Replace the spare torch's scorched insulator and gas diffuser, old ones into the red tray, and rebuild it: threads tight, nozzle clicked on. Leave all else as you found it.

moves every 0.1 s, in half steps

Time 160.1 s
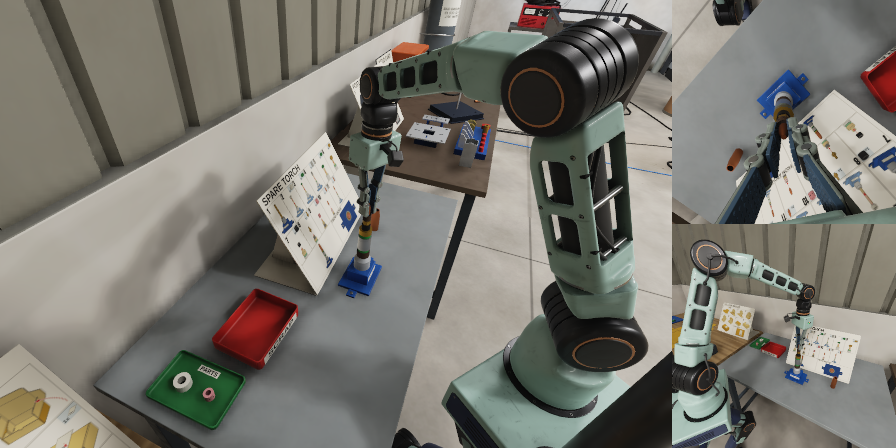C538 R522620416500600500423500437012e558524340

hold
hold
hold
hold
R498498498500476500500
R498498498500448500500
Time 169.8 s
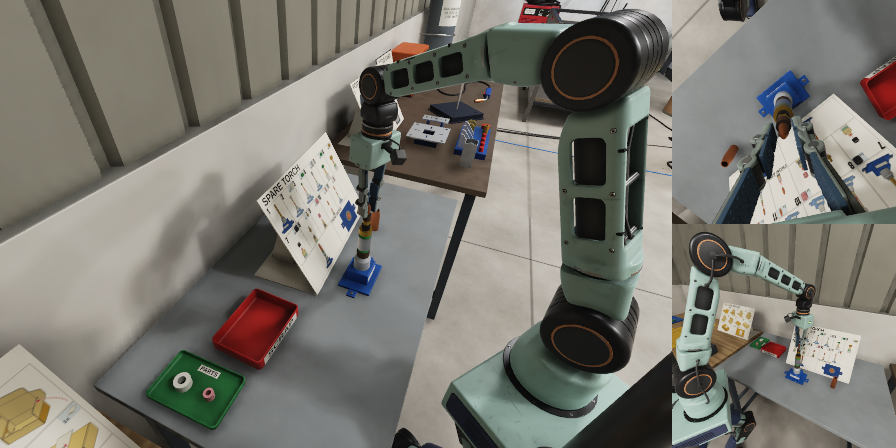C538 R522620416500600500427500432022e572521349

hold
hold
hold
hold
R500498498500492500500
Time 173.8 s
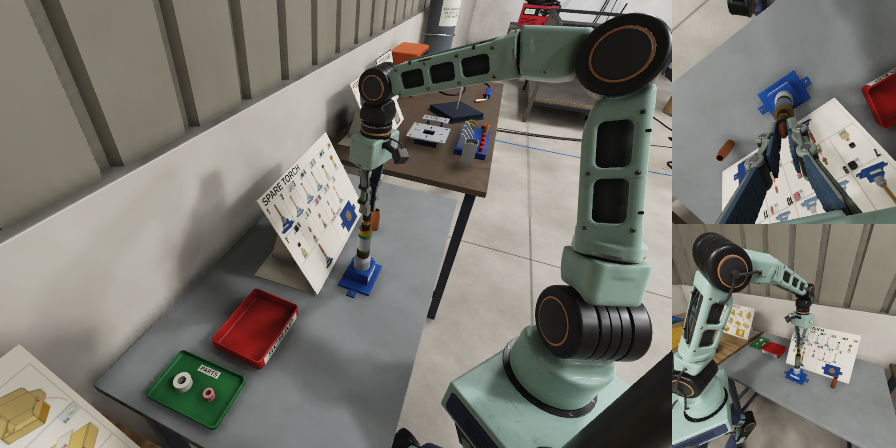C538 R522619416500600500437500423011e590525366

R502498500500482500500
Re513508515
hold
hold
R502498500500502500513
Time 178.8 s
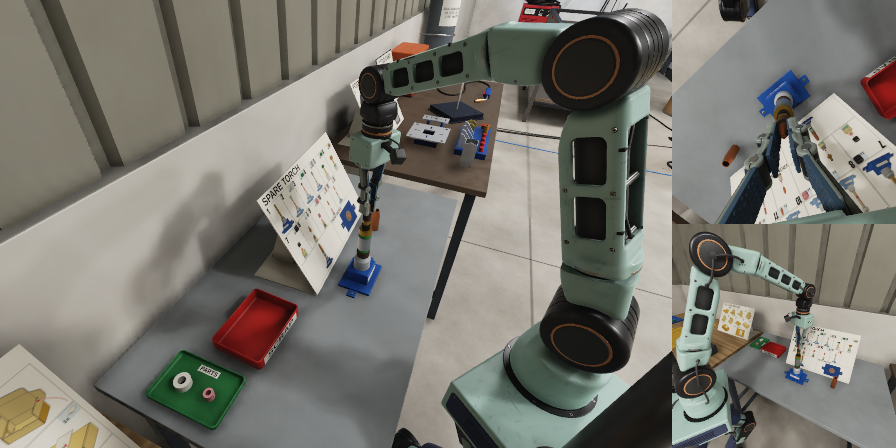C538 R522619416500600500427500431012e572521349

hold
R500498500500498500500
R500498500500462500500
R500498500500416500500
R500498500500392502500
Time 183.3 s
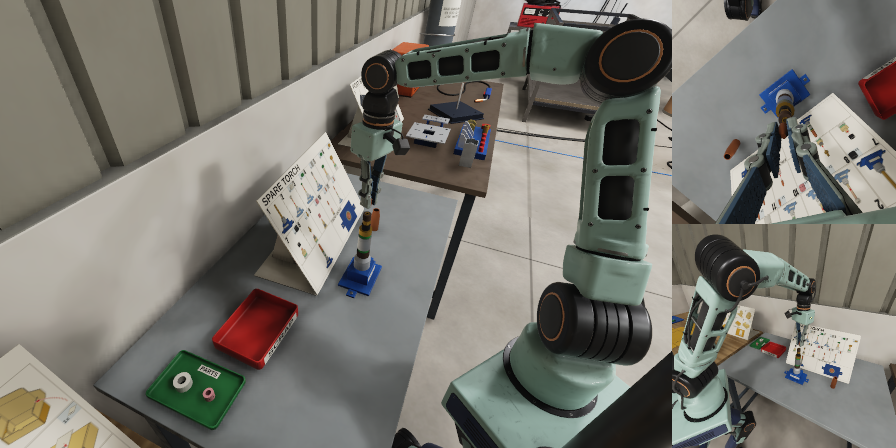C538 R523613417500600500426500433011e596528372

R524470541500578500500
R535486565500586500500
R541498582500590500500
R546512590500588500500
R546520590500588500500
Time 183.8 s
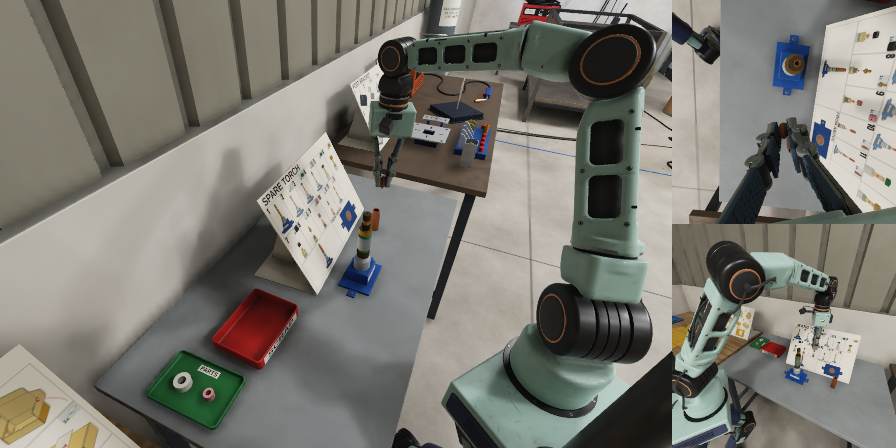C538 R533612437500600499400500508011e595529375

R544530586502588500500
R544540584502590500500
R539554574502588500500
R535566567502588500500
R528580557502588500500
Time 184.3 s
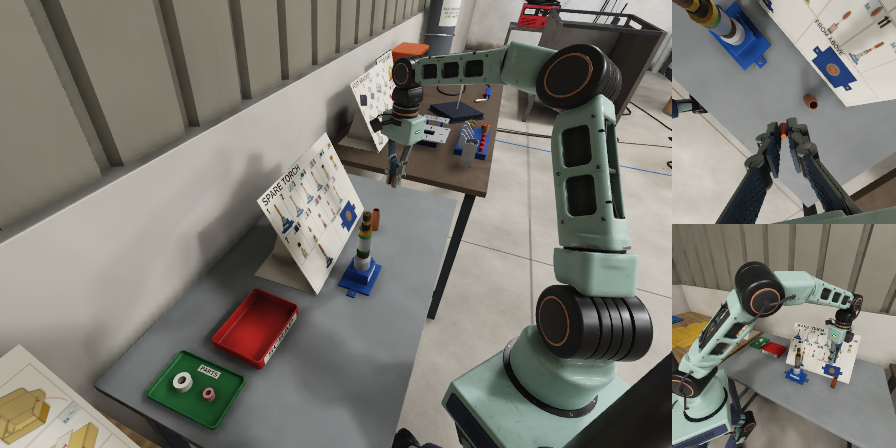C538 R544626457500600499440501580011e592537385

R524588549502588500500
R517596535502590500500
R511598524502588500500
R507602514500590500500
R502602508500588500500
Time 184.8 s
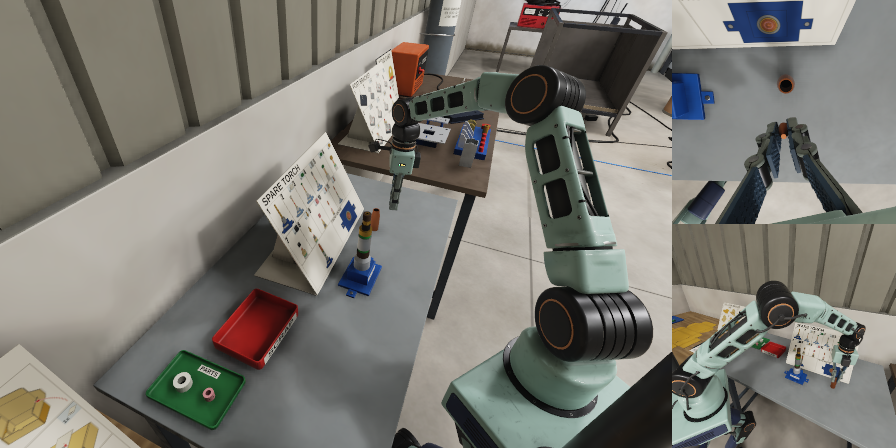C538 R548653465500600499519501598011e587546394

R500598504502586500500
R500590500502580500500
R500570500502550500500
R500548500500518500500
R500524498
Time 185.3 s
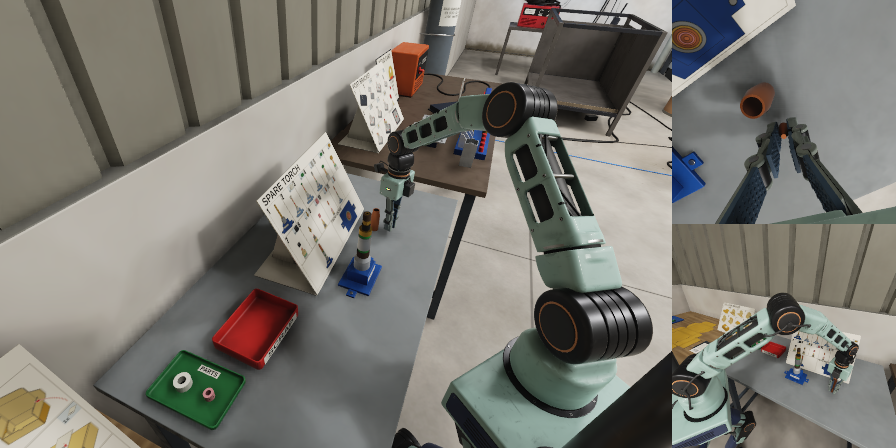C538 R548672465501600499562500579011e581554399

hold
R500498500
hold
hold
R500504500
R500510500
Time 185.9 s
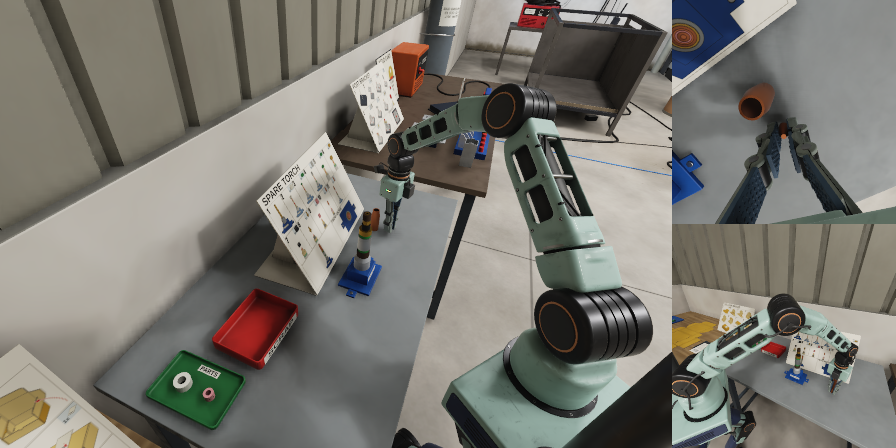C538 R548673465500600499561500579011e581554399

R500512500
R500510500502500500515
R500500500500500500500
hold
hold
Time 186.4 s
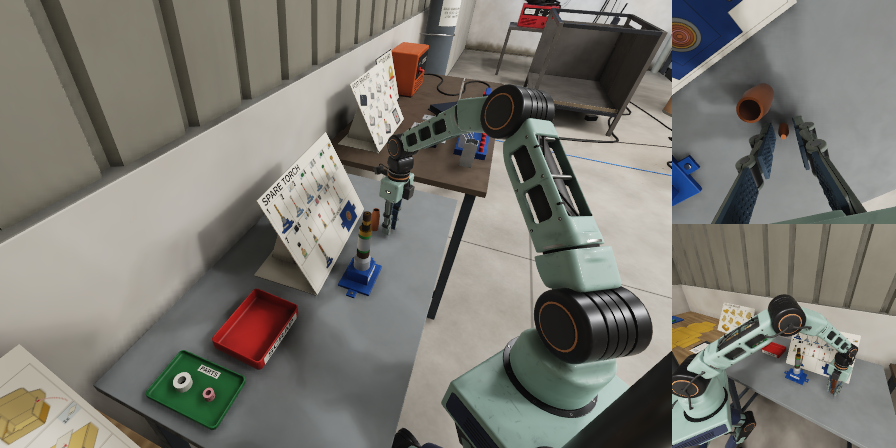C538 R548674465500600499561500579026e581555399

hold
hold
hold
R500480500
R500456500
R500428500
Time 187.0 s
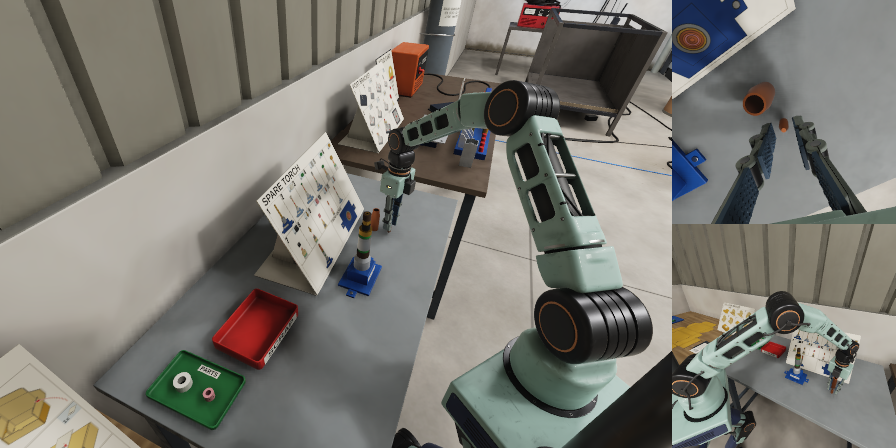C538 R548667465500600500561500579026e581553398

R498408498500500500513
R496398494
R496396490
R489394480
R485398469
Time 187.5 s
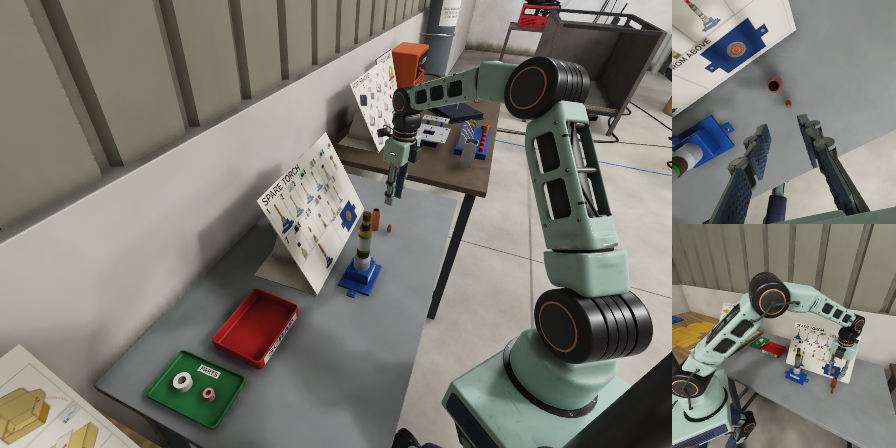C538 R546640462500600500561500579039e583541388

R476404457
R472412445
R465428433
R461436424
R456452416
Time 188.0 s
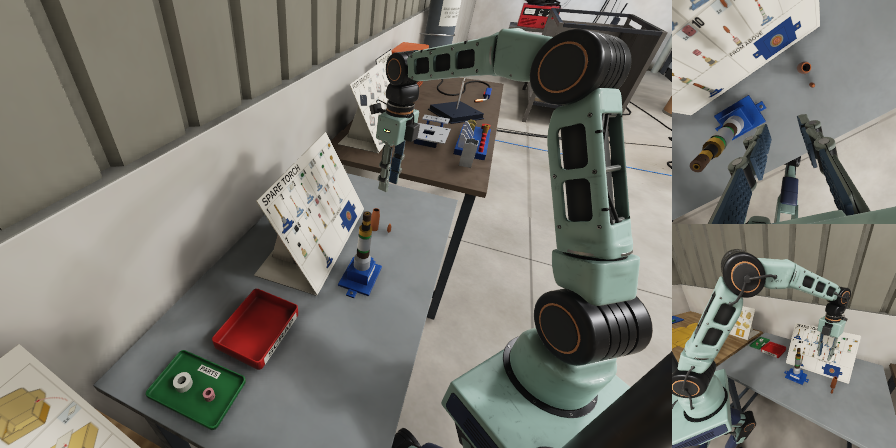C538 R537618445500600500561499579039e583529373

R454464412
R452478408
R452486408
R456498416
R463510429
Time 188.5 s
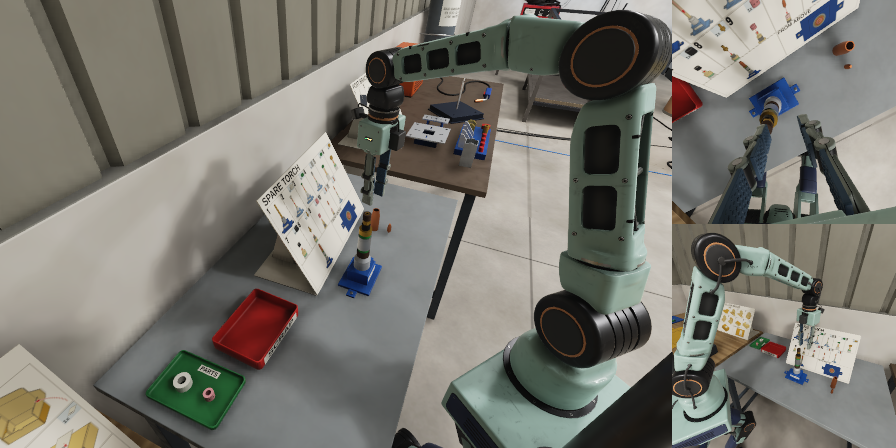C538 R525614421501600500561499579039e582522358

R476524453
R487534477
R496540492
R498538498
R500522500
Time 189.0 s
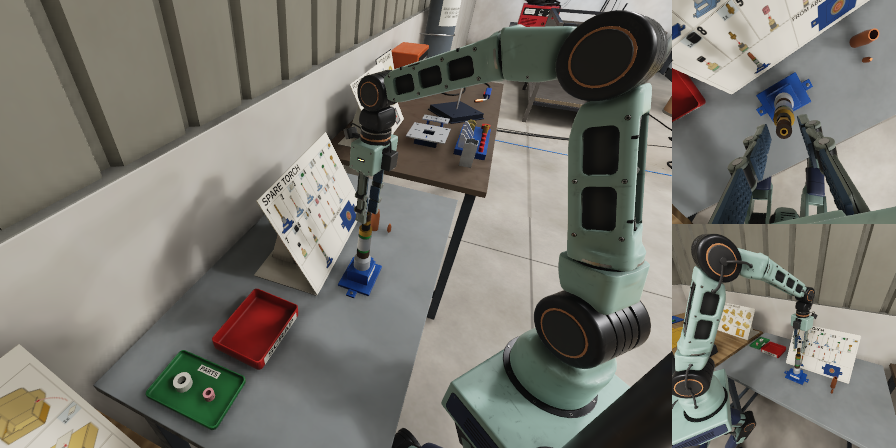C538 R522623416501600500561500579039e580522357

R500506500
hold
R500500500500500500474
hold
hold
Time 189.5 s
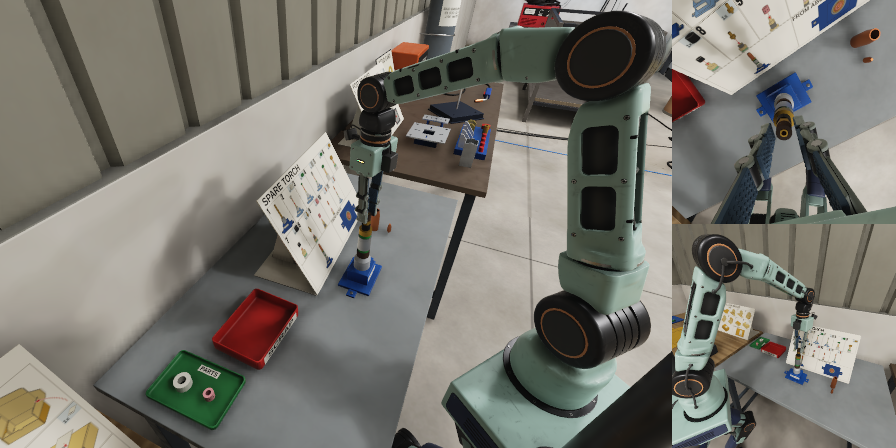C538 R522624416501600500561500579022e580522358

hold
hold
hold
R500500500500500500494
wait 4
R500480500
R498458498
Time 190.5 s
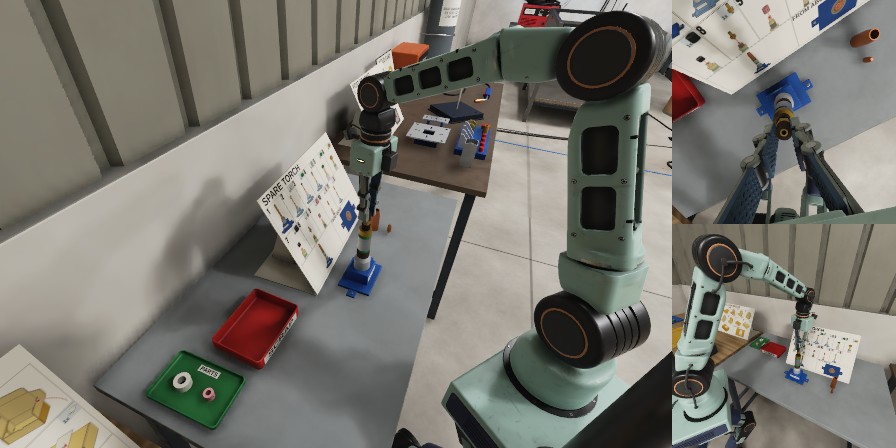C538 R522622416501600500561500579019e580522357

R492444492500498500500
R479448483500494500500
R454464464500492500500
R434486447500494500500
R423498437500494500500
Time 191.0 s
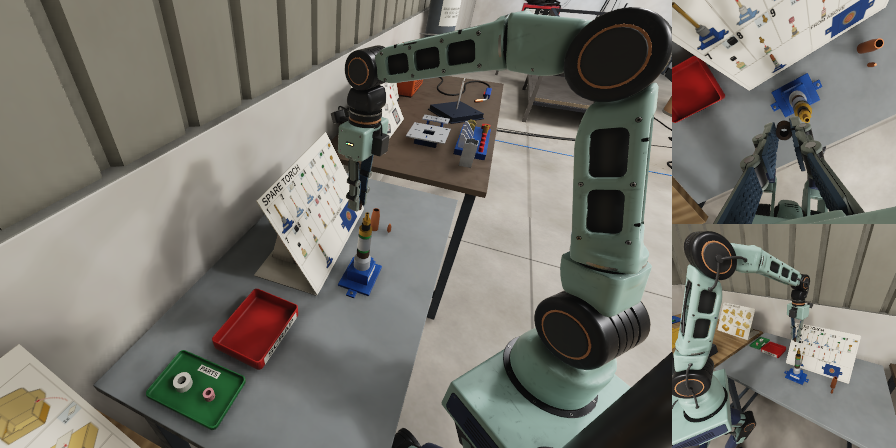C538 R513611409500600500558500581019e579521354

R415502429498492500500
R415508429498494500500
R415516431500494502500
R417526431500492502500e461518514
R419536433500492502500
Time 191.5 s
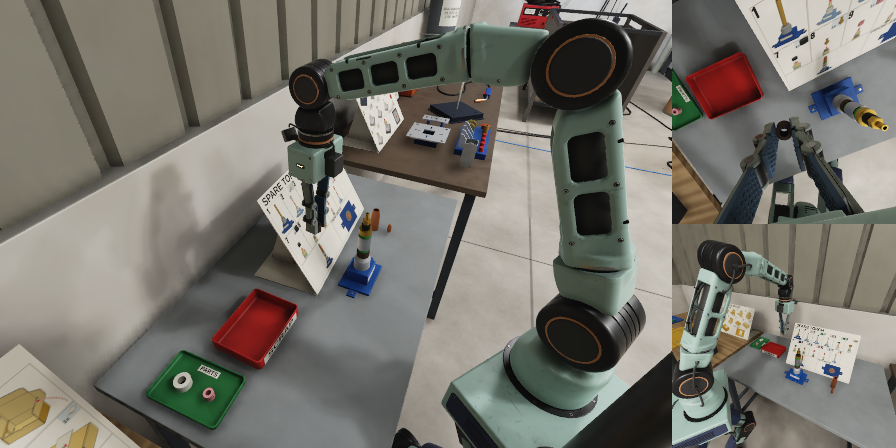C538 R490615390501600500552500585019e568525356

R426552441498494502500
R432564445498494502500
R442578452500494502500
R452586462500494502500
R465596469500494502500
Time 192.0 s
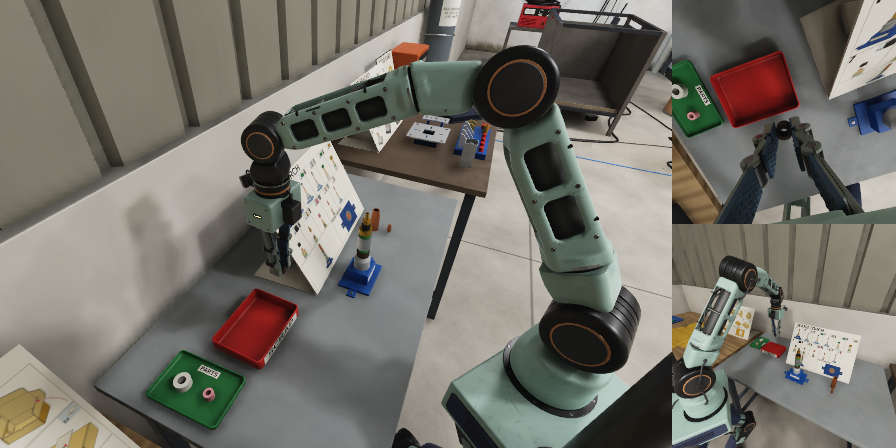C538 R473633377501600499547500588019e553533360

R475602479500494502500
R483604487500492502500
R490598492500494502500
R496578498500496502500
R500556500500496502500
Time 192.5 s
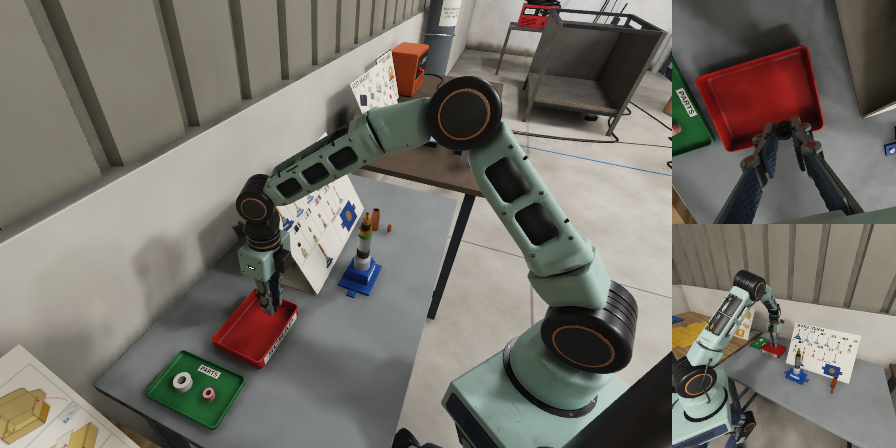C538 R468658373500600499543501590019e543543363

R502526502
R502508500
R500500500
hold
R500502502
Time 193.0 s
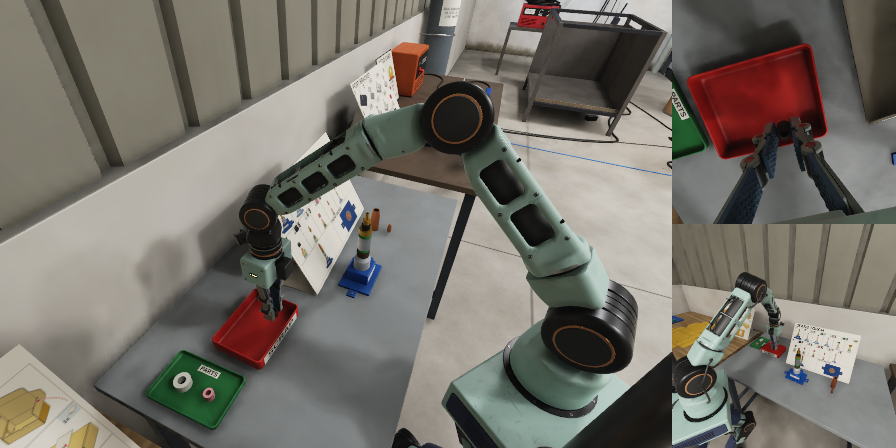C538 R468663373500600499541501591019e542544364

R502510504
R502522506502500498500
R500536504
R498542502
R500536502
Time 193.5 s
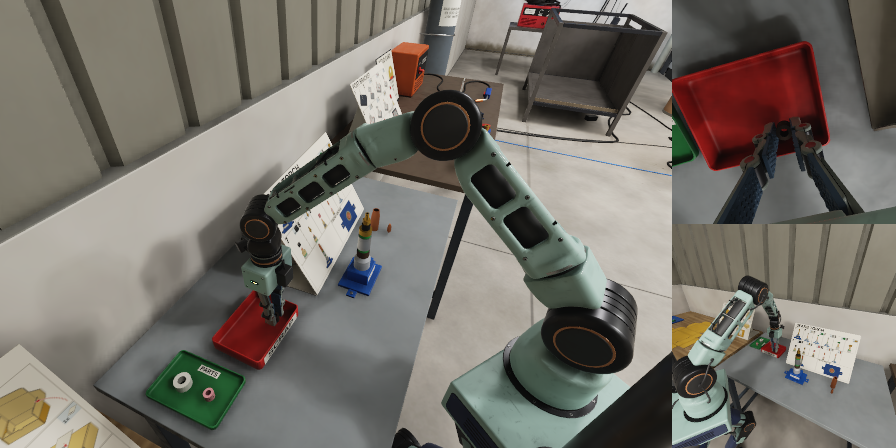C538 R468670374501600500541500591019e539548365

R502526500500500502500
R502514498
R500504500500500500513
hold
hold
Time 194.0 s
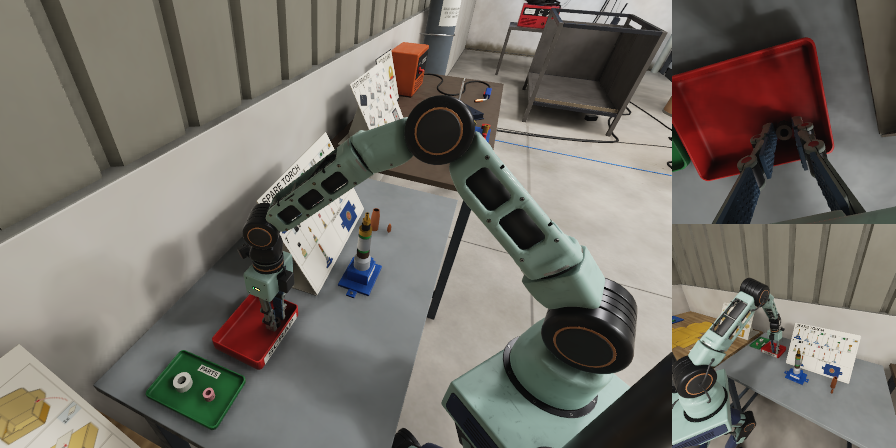C538 R469673374501600500541500591029e538549366

hold
hold
hold
R500480500
R500456500500504500500
R502428500500524500500
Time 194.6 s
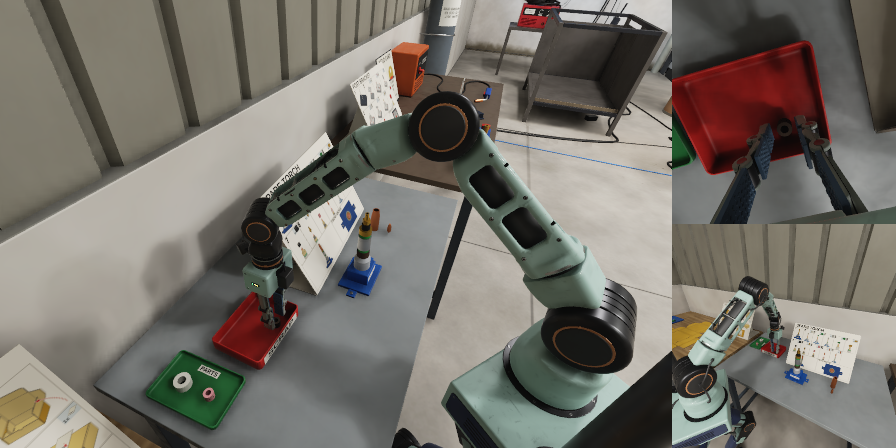C538 R469669374500600500542500591032e539547365

R502410502500546500506
R506398504500570500500e535454473
R512396509498588500500
R521396517498596500500
R529398523498596500500
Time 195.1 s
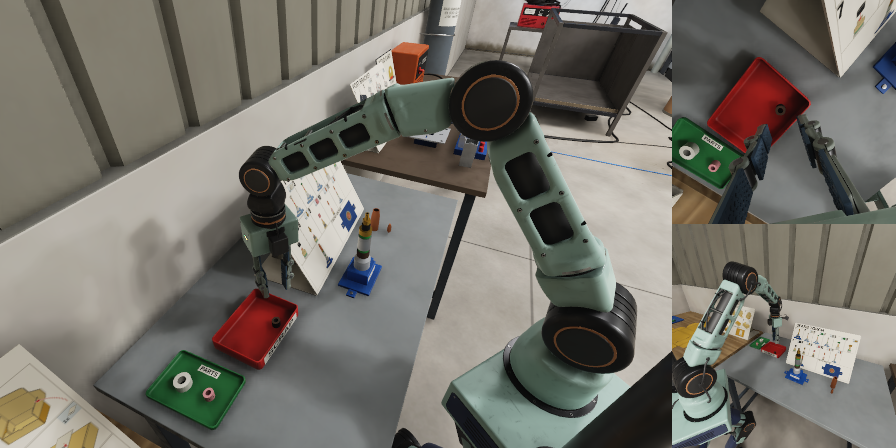C538 R471642376499600500589501545038e549534356

R539406530500596498500
R550414538498598498500
R560426546498598498500
R568438555500596498500
R575454561500594498500
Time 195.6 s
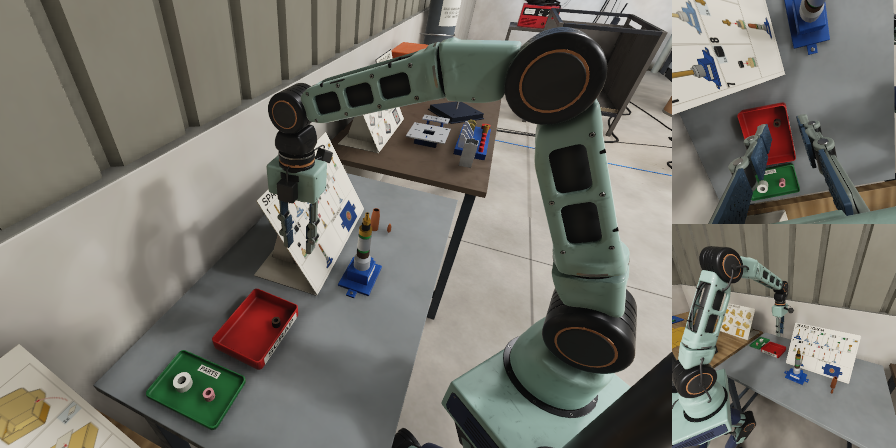C538 R486620387500600500590500456038e562525349

R579464563500596500500
R583476567500598498500
R583484569498598498500
R581494567498594500500
R583500567500594500500
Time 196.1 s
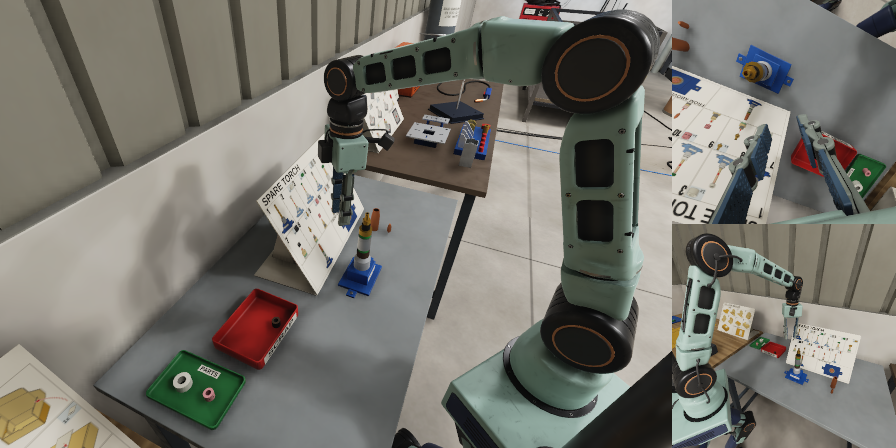C538 R508614405499600499520500402038e571521347

R574506559500594498500
R562516551500590498500
R541538534500556498500
R521556515500520498500
R504556506
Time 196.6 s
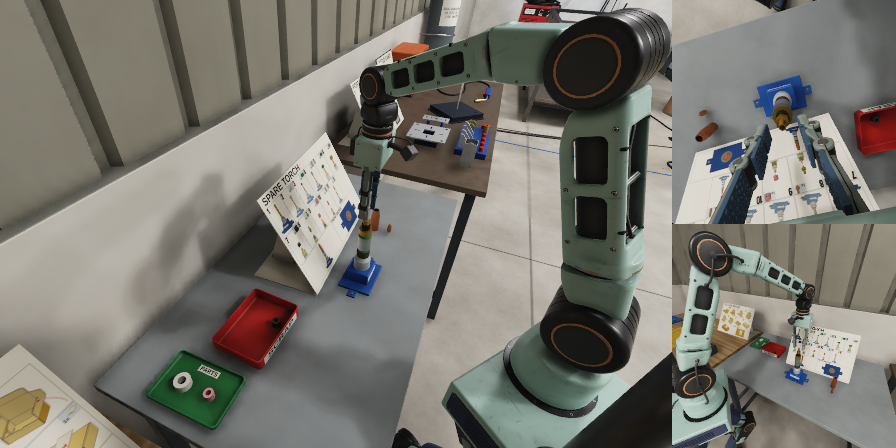C538 R522620416500600499461499408038e572521350

R500544502
R500524500
R500506500502498500471
hold
hold
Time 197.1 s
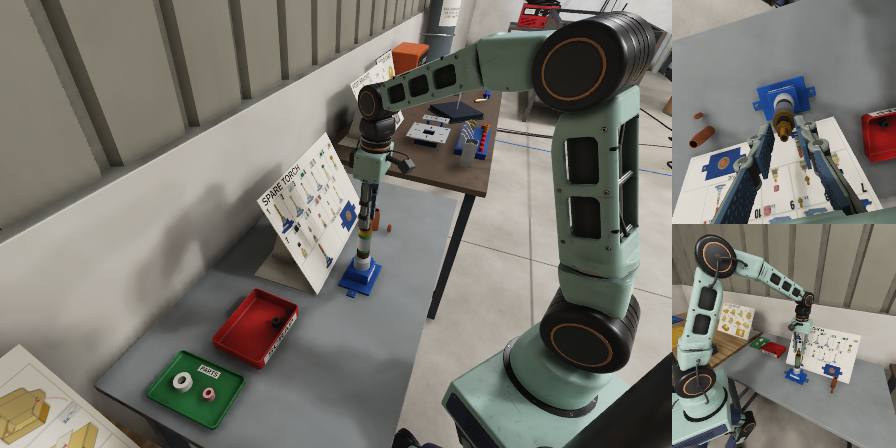C538 R522627416500600500461500408024e570522351

hold
R500500500
hold
hold
hold
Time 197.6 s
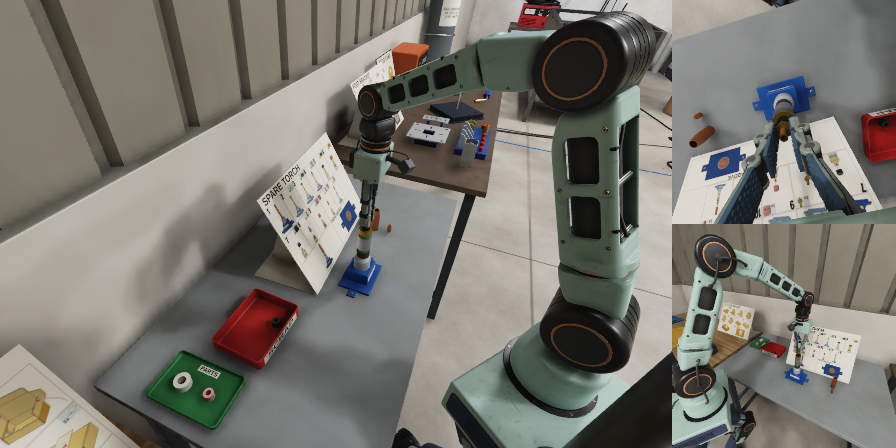C538 R522627416500600500461500408017e570522351

R500500500500478500500
R500500500500450500500
R500500500500420500500
R500500500500400500500
R500500500500390500500
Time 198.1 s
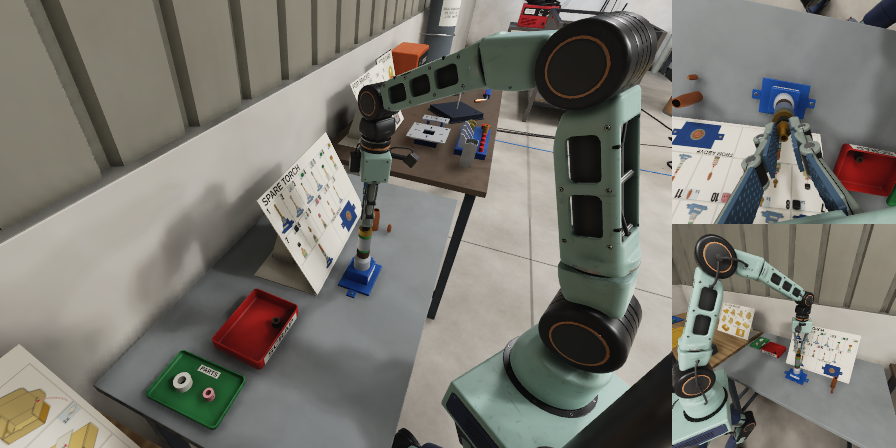C538 R522627416500600500514500401017e572522352

R500500500500388500500
R500500500500390500500
R500500500502390500500
R500500500502388500500
R500500500500390500500
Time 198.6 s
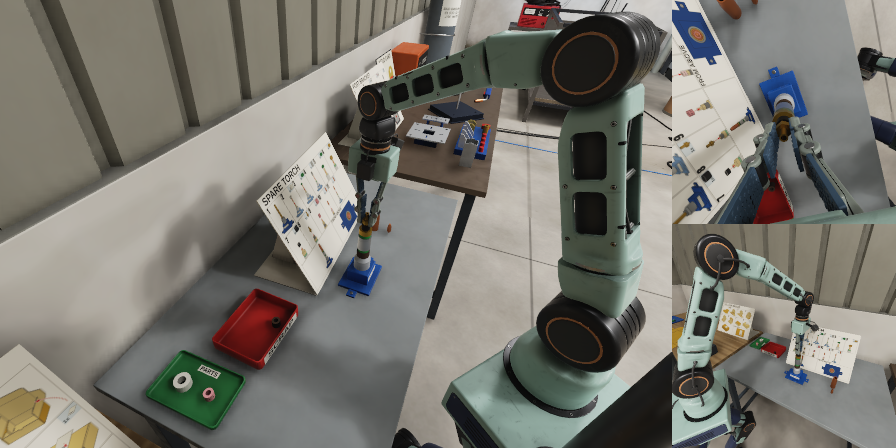C538 R522627416500600500592500462017e574522354

R500500502500388500500
R500500502500386500500
R500500502500390500500
R500500502502390500500
R500500502502388500500e516502511
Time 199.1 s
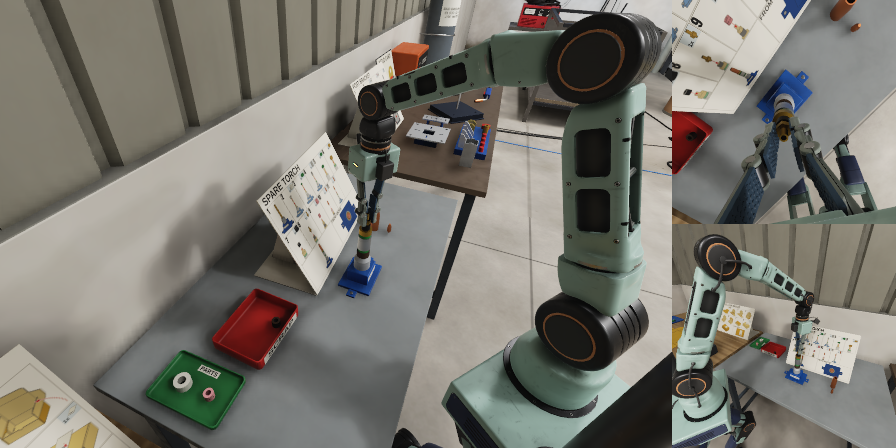C538 R522627416500600500585500553017e577522356

R500500502500390500500
R500500502500390500500
R500500502502390500500
R500500502502388500500
R500500500502388500500
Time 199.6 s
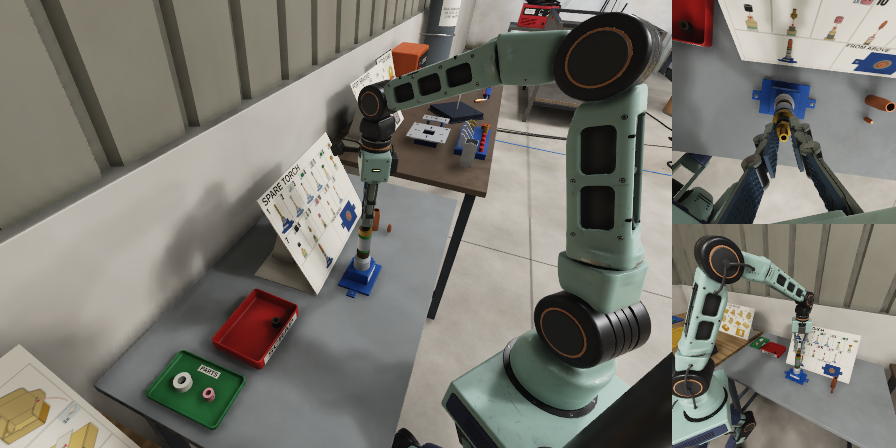C538 R522627416500600499487501599017e580523359

R500500500502388500500
R500500500502388500500
R500500500502390500500
R500500500500390500500
R500500500500388500500
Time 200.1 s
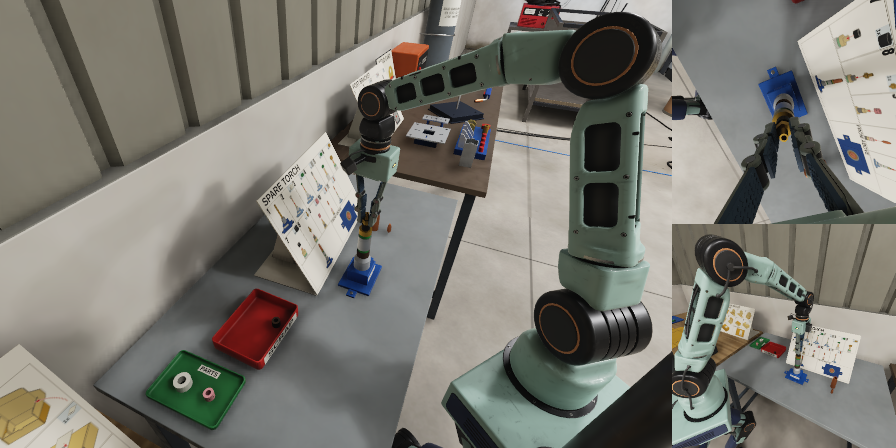C538 R522627416500600500408500539017e584524362

R500500500500388500500
R500500500500388500500e521506519
R500500500500394500500
R502500500500404500500
R502500500500420500500
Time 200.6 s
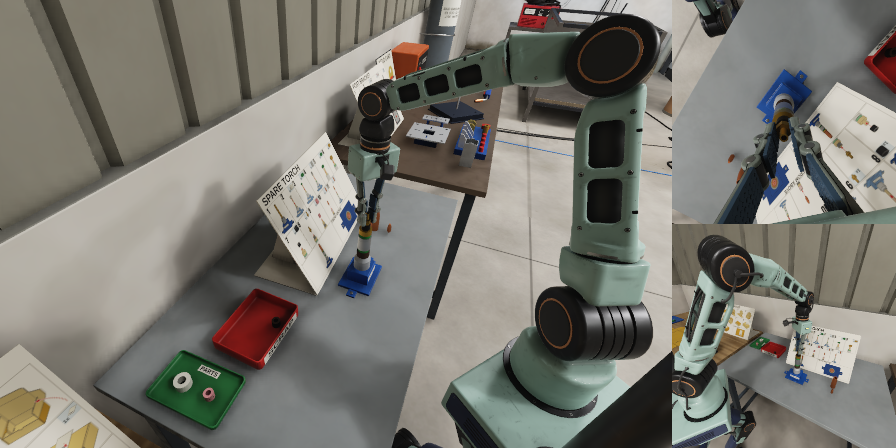C538 R522627416500600500417500444017e588525367

R502502500500432500500e529514533
R502500500500456500500e529516533
R502500500500482500500
hold
hold
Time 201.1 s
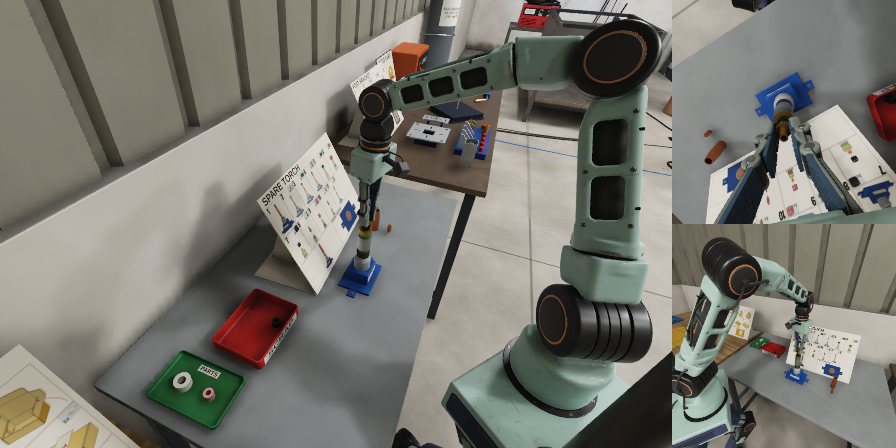C538 R522627416500600500441500419017e593528372

R502500500500502500512
hold
hold
hold
R498500500500522500500
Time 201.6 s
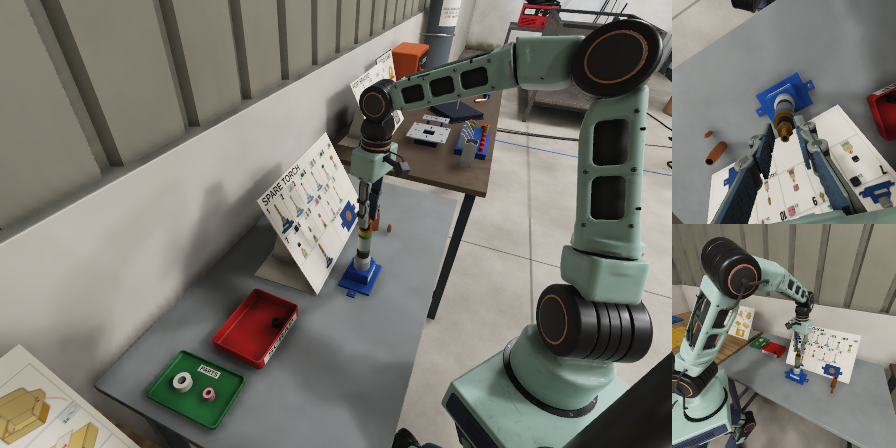C538 R522627416500600500440500420029e593528372

R500500500500564500500
R500500500500598500500
R498500500500610500500
R498500500500610500500
R500500500500612500500
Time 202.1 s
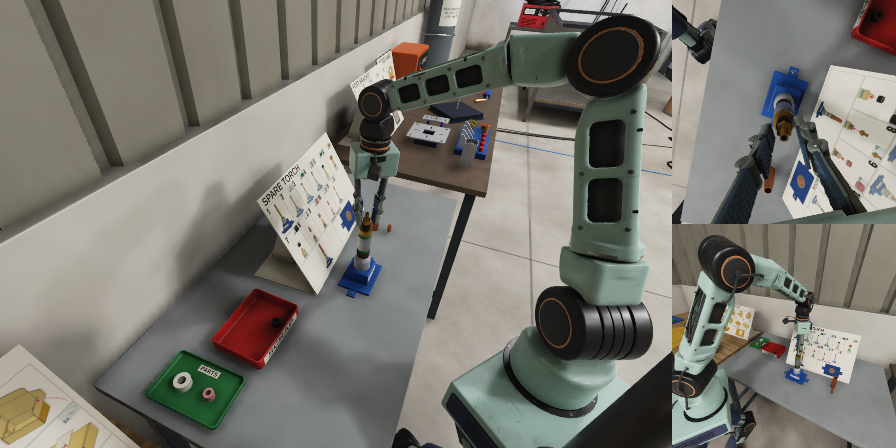C538 R522627416500600500400500491029e588525367

R500500500500612500500
R500498500500612500500
R500500500500610500500
R500500500500612500500
R500500498500612500500
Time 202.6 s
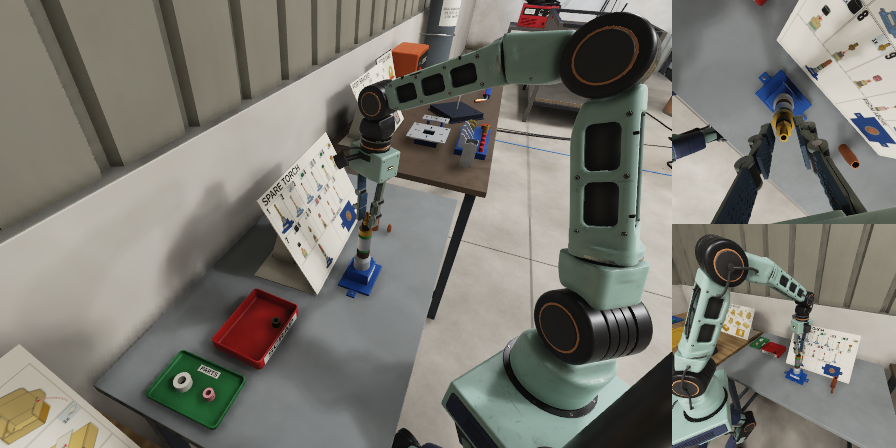C538 R522627416500600500435500576029e583524362

R500500500500610500500
R500500500500610500500
R500500500500612502500
R500498500500610500500
R500500500498612500500
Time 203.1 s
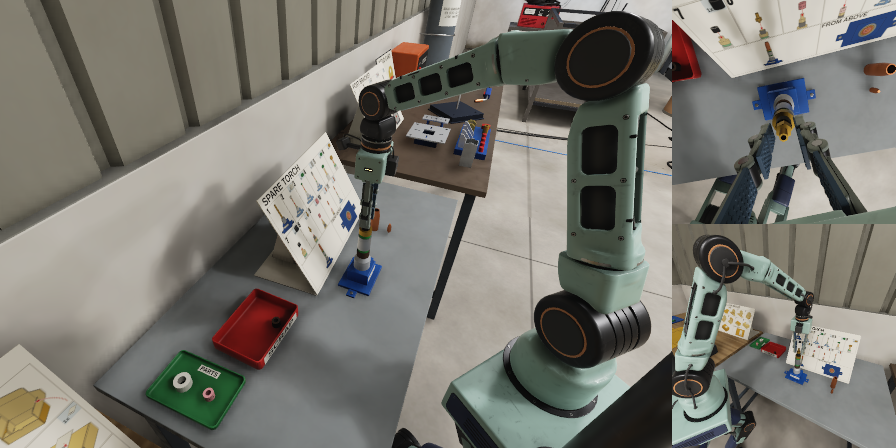C538 R522627416500600500542500591029e580523358

R500500500498612500500
R500500500500612500500
R500500500500612500500
R498500500500614500500
R500500500500610500500
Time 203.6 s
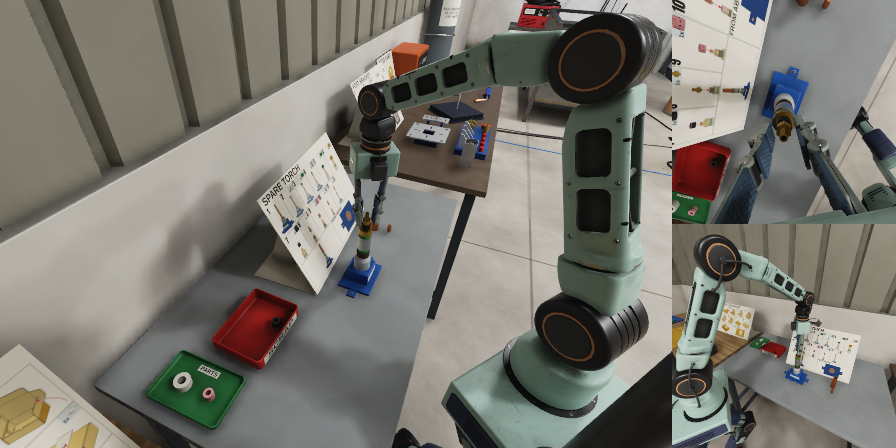C538 R522627416500600500600500509029e577522356

R500500500500610500500
R500500500500612502500
R500500500500612500500
R500500500498610500500
R500500500498612500500
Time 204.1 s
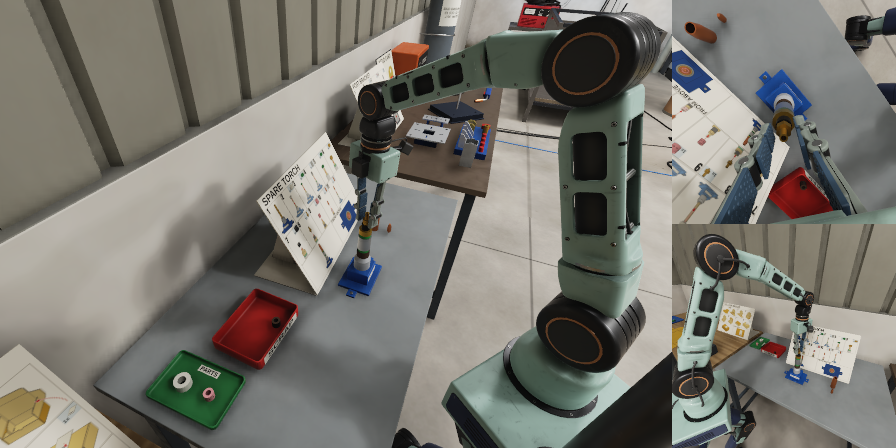C538 R522627416500600500566500425029e574522354

R500500500500612500500
R500500500500612500500
R500500500500612500500e498500496
R500500500500612500500
R500500500500590500480
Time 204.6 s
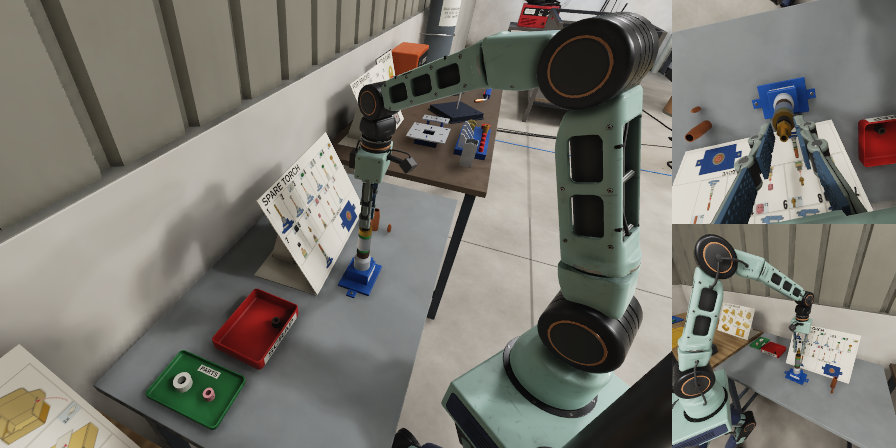C538 R522627416500600500458500409029e572522352

R498500498500548500500
R500500500
hold
hold
hold
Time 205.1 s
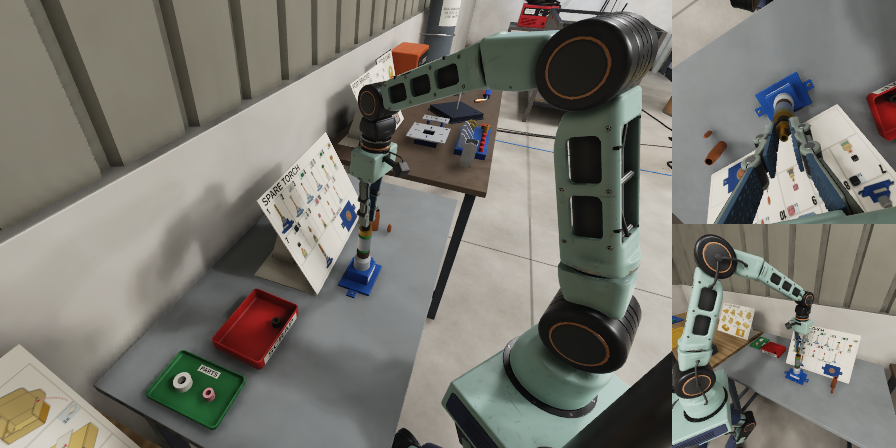C538 R522627416500600500440500420017e572522351

R500500500500478500500
R500500500500434500500
R500500500500402500500
R500500500500390500500
R500500500500388500500
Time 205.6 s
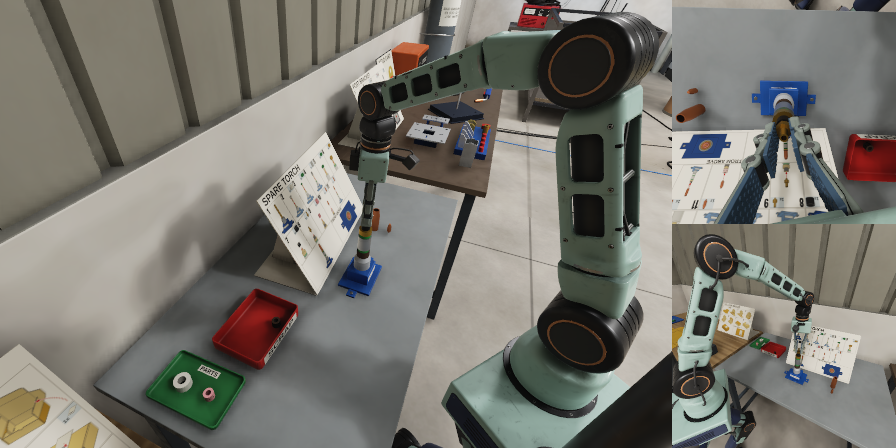C538 R522627416500600500499500400017e573522353

R500500500502388500500
R500500500502390500500
R500498500500390500500
R500498500500388500500
R500498500502386500500
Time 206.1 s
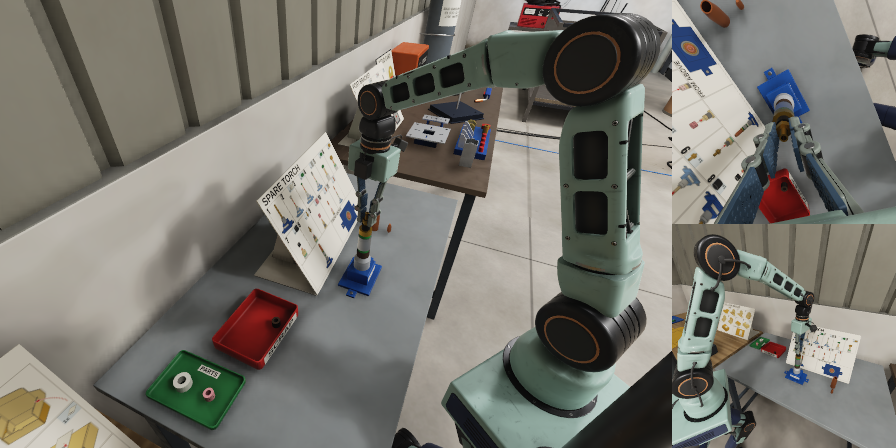C538 R522627416500600500586500450017e576522355

R500498500502390500500
R500498500500388500500
R500498500500388500500
R500498500502388500500
R500498500500390500500
